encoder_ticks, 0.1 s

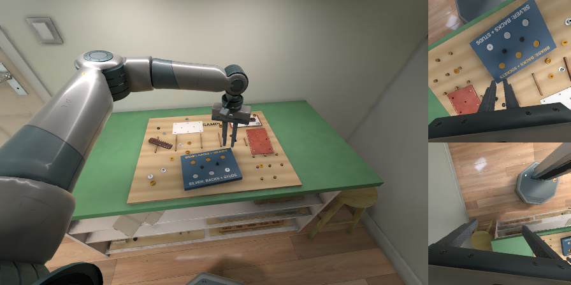R joints 17 109 11 120 -59 104 -147, 348 -493 318, 0 0 -100, 0 100 0, 128. L joints 96 22 -100 93 96 -83 71, 620 64 67, -1 0 -100, -1 100 0, 20. Torso joints 615. Base. Head 12 44. Camera 134 16 544, 70 16 -70, 22 -98 0
2242,3288,2177,3411,1378,3235,374,128,3142,2297,915,3111,3135,1107,2859,20,615,0,0,2048,2190,2552

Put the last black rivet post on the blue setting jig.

2243,3287,2176,3412,1378,3235,374,128,3126,2246,921,2981,3133,1103,2782,20,616,0,0,2048,2190,2552
